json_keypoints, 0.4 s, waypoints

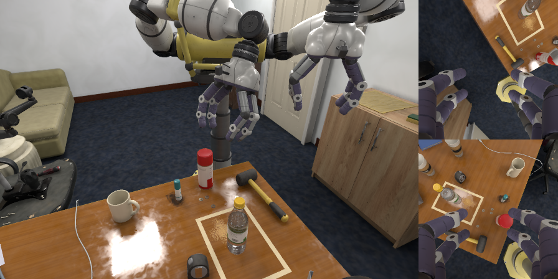R 780 85 309, 33 -26 -91, -59 -81 1, 100, tips 29 -63 234, 29 62 234, -29 62 234, -29 -62 234. L 742 399 406, 0 0 -100, -7 -100 0, 110, tips 29 68 234, 29 -68 235, -29 -68 235, -29 68 235. Camera 1514 160 721, -84 -14 -53, -15 99 -1
{"right": {"points": [740.0, 115.6, 418.0, 815.0, 133.2, 308.3, 744.7, 36.3, 309.9], "thumb": [29.5, -63.0, 234.5], "index": [29.5, 62.4, 234.4], "middle": [-29.5, 62.2, 234.2], "ring": [-29.5, -62.5, 234.3]}, "left": {"points": [742.0, 398.8, 525.8, 736.7, 334.3, 405.7, 746.3, 463.6, 405.9], "thumb": [29.5, 67.5, 234.5], "index": [29.5, -67.7, 234.6], "middle": [-29.5, -67.7, 234.6], "ring": [-29.5, 67.6, 234.7]}}

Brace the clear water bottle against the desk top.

{"right": {"points": [774.1, 151.4, 358.6, 867.3, 190.8, 270.5, 838.0, 74.3, 269.4], "thumb": [29.5, -63.3, 234.4], "middle": [-29.5, 62.4, 234.4], "ring": [-29.5, -62.5, 234.4]}, "left": {"points": [761.2, 371.4, 520.2, 729.5, 314.5, 400.2, 793.5, 428.4, 400.3], "thumb": [29.5, 68.3, 235.0], "index": [29.5, -68.6, 234.8], "middle": [-29.5, -68.6, 234.8], "ring": [-29.5, 68.8, 234.7]}}
